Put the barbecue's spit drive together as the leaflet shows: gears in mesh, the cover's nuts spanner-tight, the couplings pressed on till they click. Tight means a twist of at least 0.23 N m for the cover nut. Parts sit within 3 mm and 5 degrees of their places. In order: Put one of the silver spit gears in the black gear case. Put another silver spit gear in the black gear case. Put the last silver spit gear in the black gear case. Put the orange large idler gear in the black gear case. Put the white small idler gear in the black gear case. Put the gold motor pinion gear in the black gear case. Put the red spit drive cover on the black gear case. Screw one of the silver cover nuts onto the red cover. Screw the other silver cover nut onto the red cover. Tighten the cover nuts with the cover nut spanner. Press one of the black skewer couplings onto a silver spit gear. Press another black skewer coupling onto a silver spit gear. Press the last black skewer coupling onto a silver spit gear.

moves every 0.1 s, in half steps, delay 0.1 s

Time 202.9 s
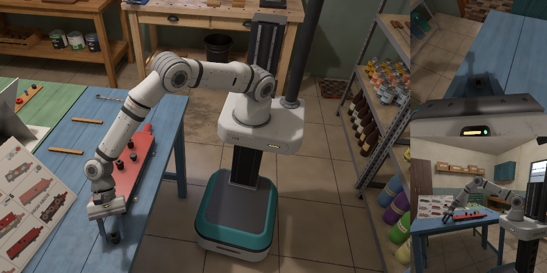C544 R431718358519575437404500471040e477612435

hold
hold
hold
hold
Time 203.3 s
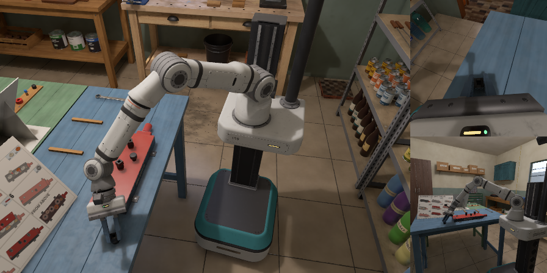C544 R431718358519575437404500471021e477613435

hold
R500478500
R500452500
R500426500
R501416503
R498410511500504500500
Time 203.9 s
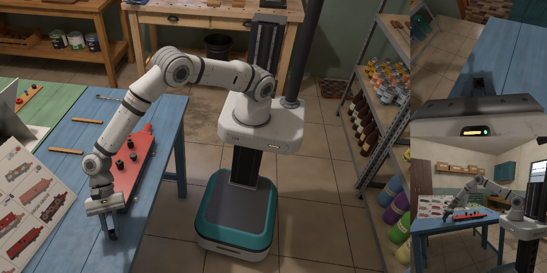C544 R431708358519575436404500471021e480605437

R495416523500512500500
R491440544500522500500
R485466561500530500500
R482486574500536500500
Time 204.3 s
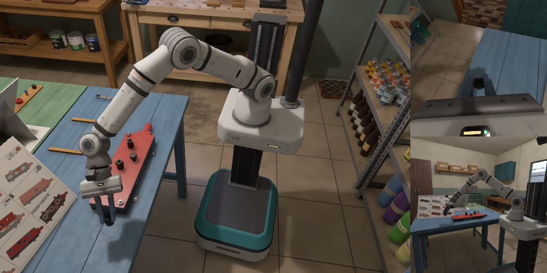C544 R430694364512575435402500481021e485593444

R480494577502538501500
R481500578503538499500
R481502578501538498500
R481502578500540500500
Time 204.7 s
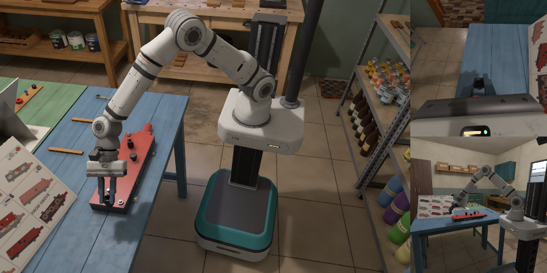C544 R426693379495575434400500507021e488585452

R481500578502538501500
R481500578502538501500
R481502578500536500500
R484516570500534500500
